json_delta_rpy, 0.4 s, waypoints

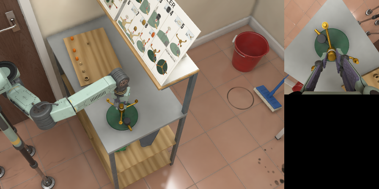R 627 -380 118, 0 0 -100, -63 78 0, 24. Base. Camera 175 -1109 1601, 33 41 -85, 80 -60 2

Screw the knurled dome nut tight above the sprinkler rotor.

{"arm": {"position": {"x": -0.3, "y": -1.0, "z": 0.0}, "grip": 0.33}}
